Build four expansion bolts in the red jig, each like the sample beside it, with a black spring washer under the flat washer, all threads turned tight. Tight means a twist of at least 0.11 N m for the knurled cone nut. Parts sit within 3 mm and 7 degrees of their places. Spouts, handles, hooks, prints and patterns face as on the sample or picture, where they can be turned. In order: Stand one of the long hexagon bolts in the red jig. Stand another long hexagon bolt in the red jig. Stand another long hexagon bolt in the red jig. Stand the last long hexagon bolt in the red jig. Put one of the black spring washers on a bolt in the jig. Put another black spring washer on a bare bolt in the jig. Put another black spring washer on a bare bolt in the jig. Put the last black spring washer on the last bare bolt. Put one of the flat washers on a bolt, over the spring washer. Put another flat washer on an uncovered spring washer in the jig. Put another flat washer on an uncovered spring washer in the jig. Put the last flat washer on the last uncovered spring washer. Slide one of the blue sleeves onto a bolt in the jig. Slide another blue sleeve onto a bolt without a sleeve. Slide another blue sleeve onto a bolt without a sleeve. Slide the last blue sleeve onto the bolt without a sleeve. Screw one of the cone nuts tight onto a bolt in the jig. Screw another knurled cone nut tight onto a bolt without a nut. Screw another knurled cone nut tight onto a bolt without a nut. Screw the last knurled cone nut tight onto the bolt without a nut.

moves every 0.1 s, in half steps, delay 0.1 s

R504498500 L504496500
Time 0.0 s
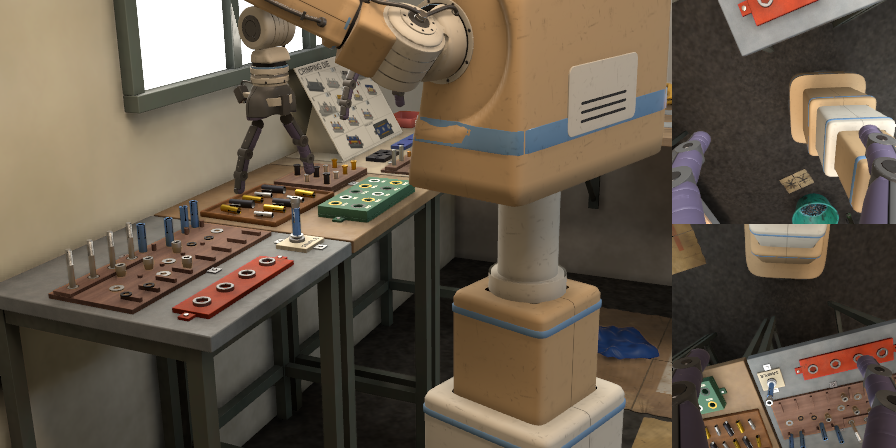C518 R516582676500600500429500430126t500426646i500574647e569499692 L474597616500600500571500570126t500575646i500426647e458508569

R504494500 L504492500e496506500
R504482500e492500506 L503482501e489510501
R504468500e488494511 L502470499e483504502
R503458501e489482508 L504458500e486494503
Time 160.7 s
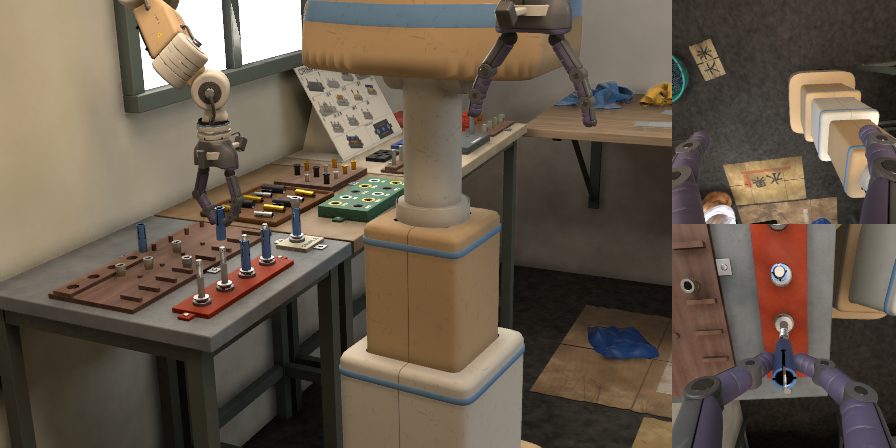C518 R445628660500600500584500445012t500485645i500514646e415530697 L559559537500600500416500554126t500575646i500426647e610481527

hold
R503502501499496498500
R501506502499492498500
R502506504501490497500
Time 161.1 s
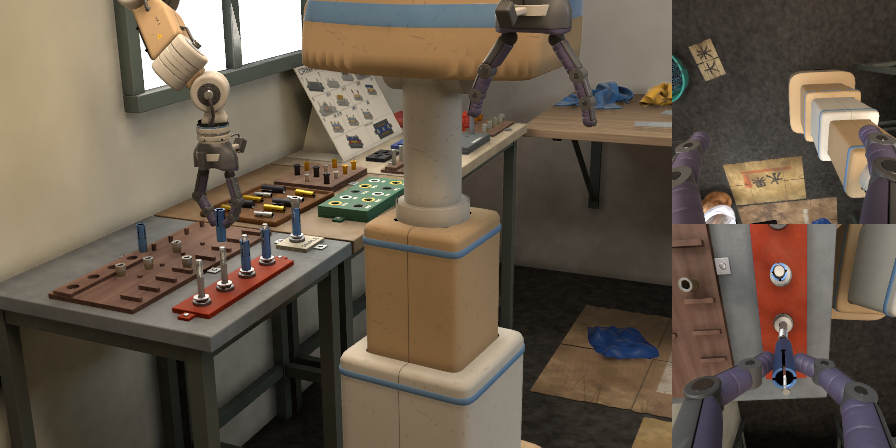C518 R445629660500600500585500447012t500485645i500514646e415530698 L559559537500600500416500554126t500575646i500426647e610481527

R502506504501490497500
R501506502
R503506501
R503504501
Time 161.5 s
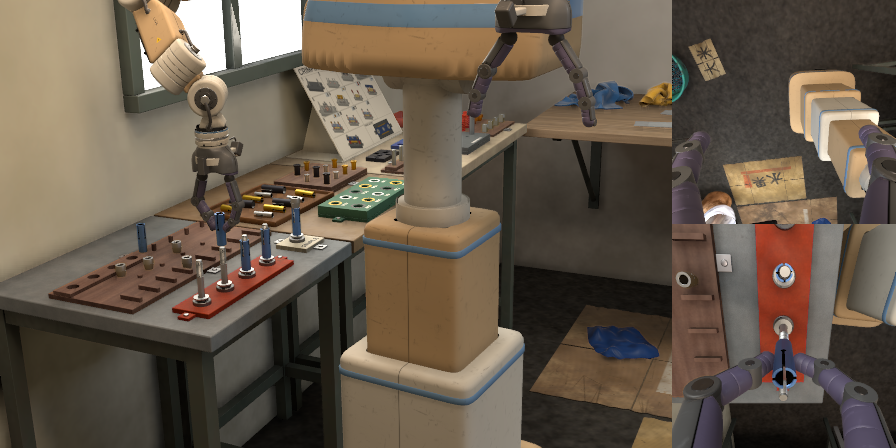C518 R445631660502600500587499451012t500485645i500514646e415530698 L559559537500600500416500554126t500575646i500426647e610481527

R503504501
R504504503
R504506503
R501512502
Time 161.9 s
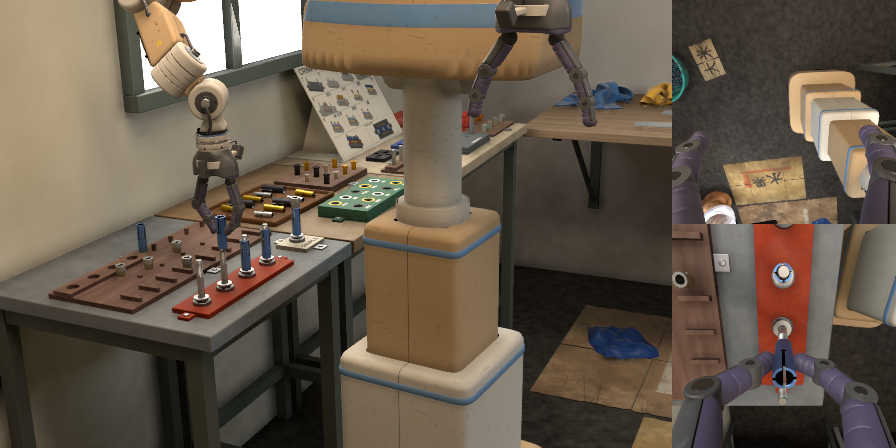C518 R445633660502600500587499451012t500485645i500514646e416531697 L559559537500600500416500554126t500575646i500426647e610481527

R501518502
R501528502
R503534501
R503536501
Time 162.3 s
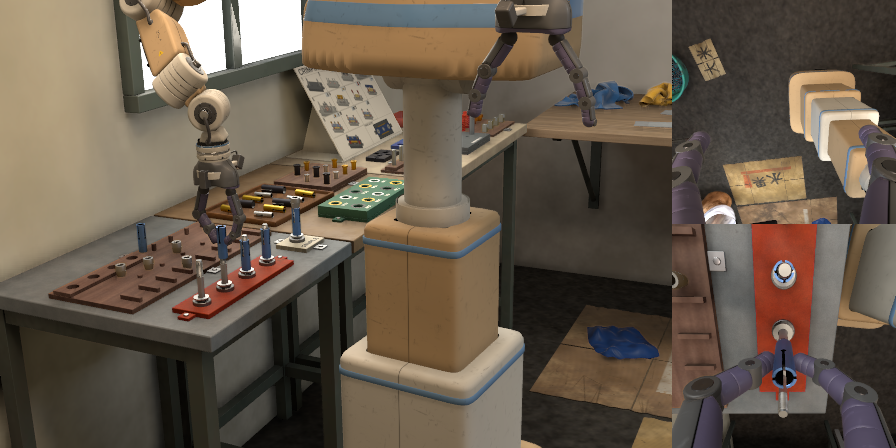C518 R445638660502600501587499451012t500485645i500514646e417534697 L559559537500600500416500554126t500575646i500426647e610481527

R503536501
R501536502
R501530502
R501520502
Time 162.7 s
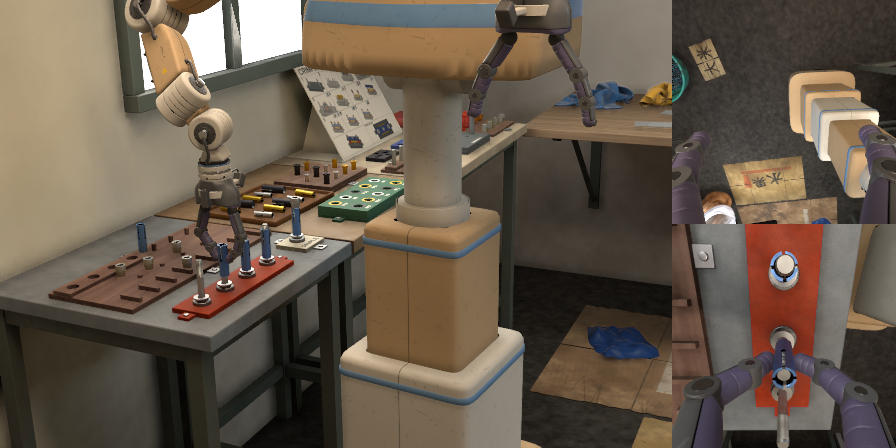C518 R445647660502600501587499451012t500485645i500514646e419539696 L559559537500600500416500554126t500575646i500426647e610481527

R503512501
R503504501
hold
hold
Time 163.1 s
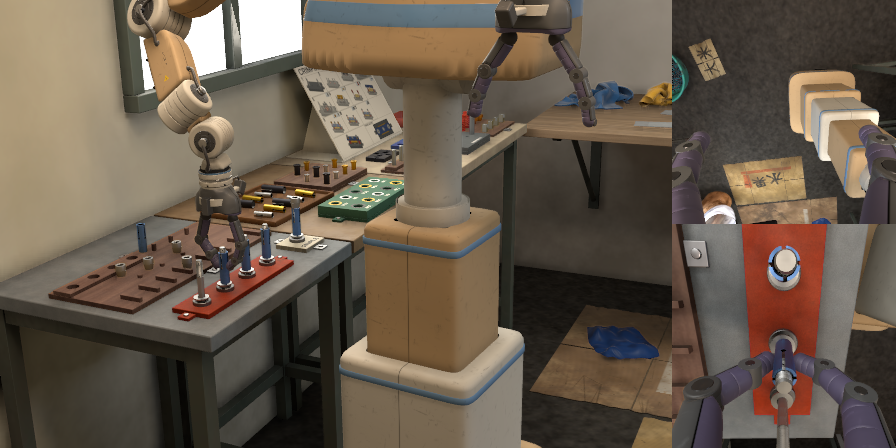C518 R445649660502600500587499451012t500485645i500514646e420541695 L559559537500600500416500554126t500575646i500426647e610481527

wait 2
Rt500508497i500489496
Rt500503499i500496499
Rt500499500i500501500
Rt500497500i500503500
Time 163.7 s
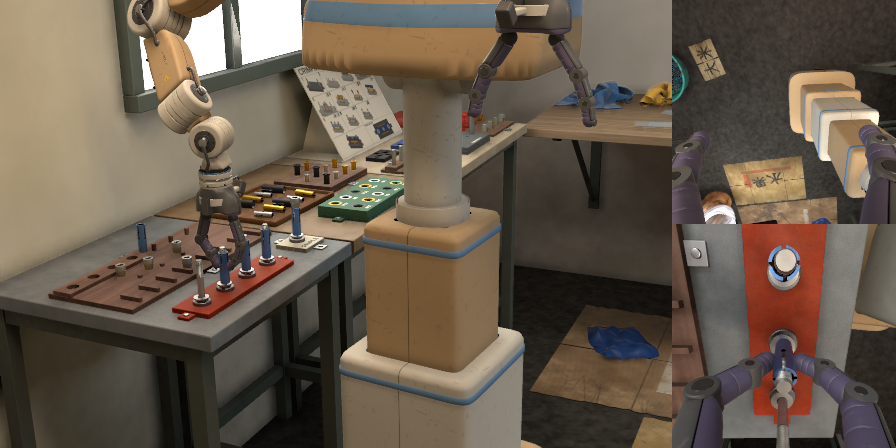C518 R445649660502600500587499451013t500485645i500515646e420541695 L559559537500600500416500554126t500575646i500426647e610481527

R501498502t500495500i500504500
Rt500494500i500506500
hold
hold
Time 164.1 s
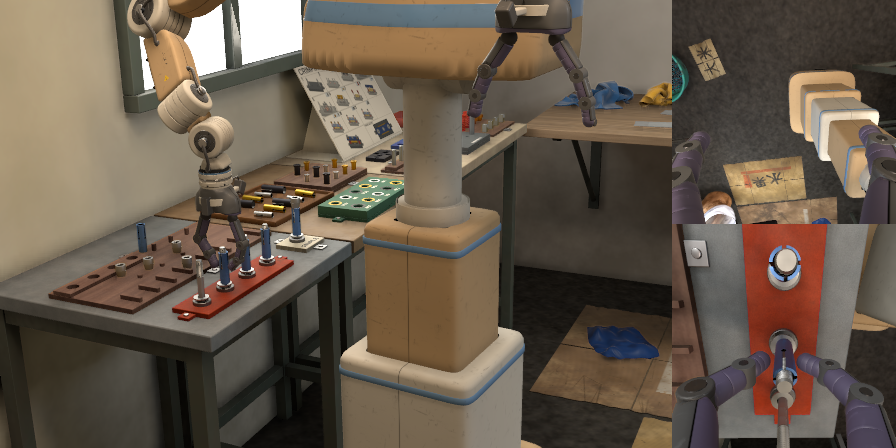C518 R445649660502600500587499451024t500479645i500520646e420541695 L559559537500600500416500554126t500575646i500426647e610481527

R503496501
R503484501
R501470502
R499450503
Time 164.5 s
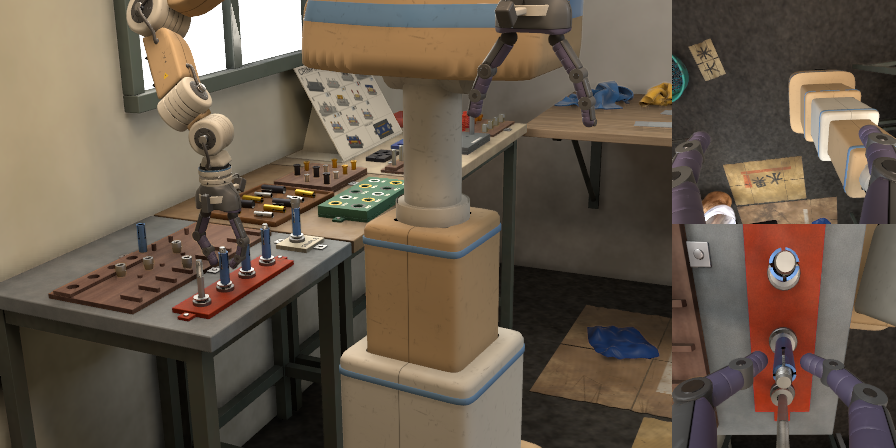C518 R445647660502600500587499451028t500478645i500522646e419540695 L559559537500600500416500554126t500575646i500426647e610481527

R497436506
R477446530
R456466557501500502500
R442486574
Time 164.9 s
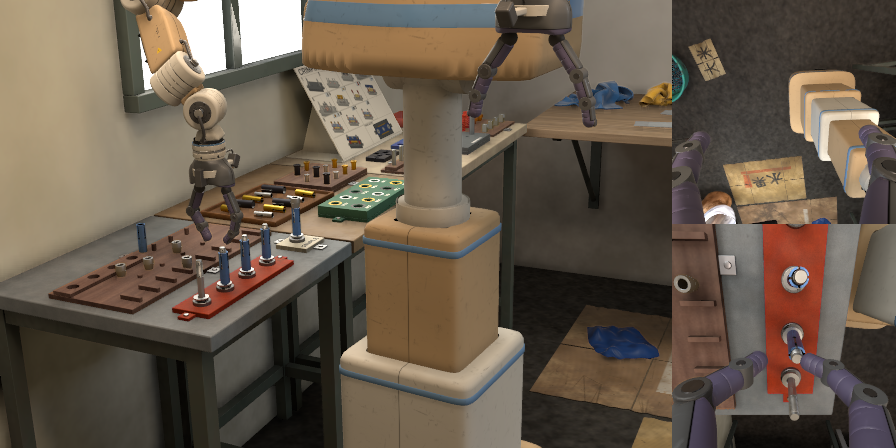C518 R441636665501600501587499451028t500478645i500522646e416531699 L560559537500600500416500554126t500575646i500426647e610481527

R437500578
R432504581
R432504581498498501500
R436504579
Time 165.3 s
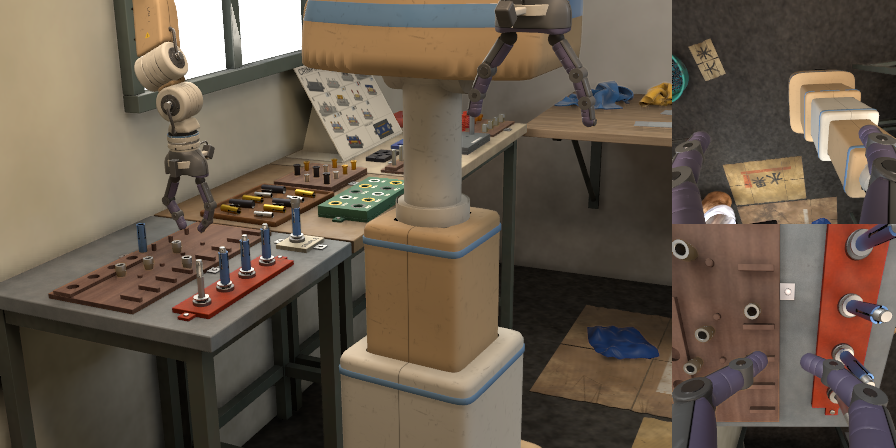C518 R427636681501600501587499451028t500477645i500522646e416518707 L559559537500600500416500554126t500575646i500426647e610481527

R437504581
R437504581
R437504581
R437504578499500503500
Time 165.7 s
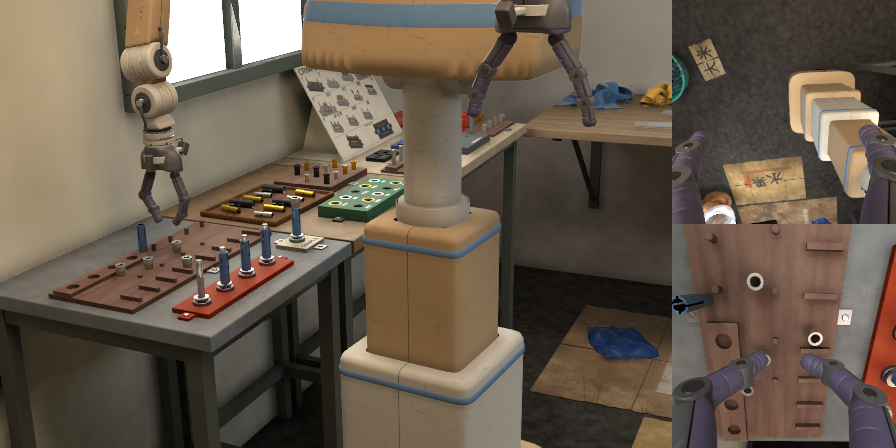C518 R412638699501600500588499452028t500477645i500522646e416513709 L559559537500600500416500554126t500575646i500426647e610481527

R441504577
R447504567
R457502555
R472506537
